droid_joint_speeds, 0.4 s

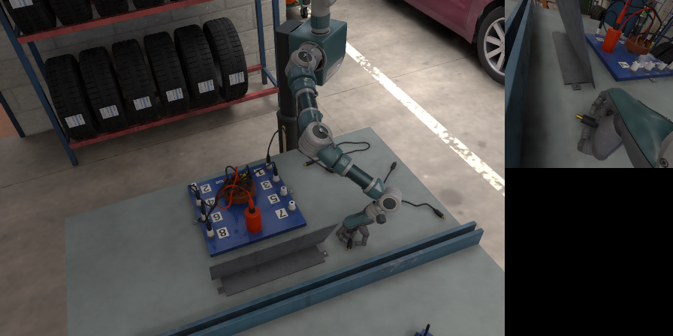R joints 66 50 -91 53 -116 99 -3, 490 -531 -10, 10 -34 -94, -96 -29 0, 14, tips 18 27 107, 18 67 108, 6 43 74, -10 41 66, -21 39 60. Torso joints 781. Base. Camera 869 -1442 1283, -48 55 -68, 80 59 -9

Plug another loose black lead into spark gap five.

[-0.06, -0.04, -0.01, -0.08, 0.00, -0.07, 0.00, 0.86, 0.000, 0.000, 0.000, 0.000, 0.000, 0.000, 0.000, 0.000, 0.000, 0.000, 0.000, 0.000, 0.000, 0.000, 0.000, 0.000, 0.000, 0.000, 0.000]
